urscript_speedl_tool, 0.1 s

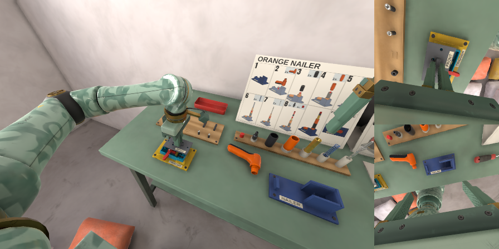R 321 170 154, 0 100 -1, 92 0 -40, 110. L -32 390 322, 0 100 1, -41 1 -91, 8. Base. Head 24 43. Camera 450, 0 69 73, 100 0 0

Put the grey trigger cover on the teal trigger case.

speedl(in_tool([0.000, 0.000, 0.000, 0.00, 0.00, 0.00]), a=5) # right
rq_move(0) # right
speedl(in_tool([-0.014, 0.037, -0.004, 0.00, 0.00, 0.00]), a=5) # left
rq_move(243) # left
set_base([0.000, 0.000, 0.00])
set_head([0.00, 0.00])
